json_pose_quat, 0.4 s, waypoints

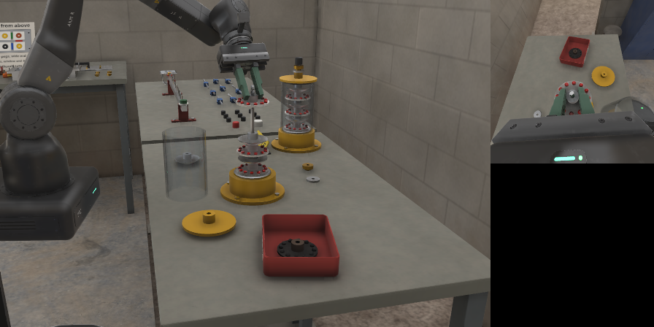R 568 6 243, 22 -65 -73, -95 -31 -1, 23. Base. Camera 527 -1110 475, 2 94 -34, 100 -2 0
{"arm": {"position": [0.568, 0.006, 0.243], "rotation": [0.213, 0.753, -0.546, 0.299], "gripper": 0.023}, "base": [0.000, 0.000, 0.000]}

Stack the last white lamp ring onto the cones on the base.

{"arm": {"position": [0.568, 0.008, 0.196], "rotation": [0.223, 0.748, -0.542, 0.311], "gripper": 0.013}}
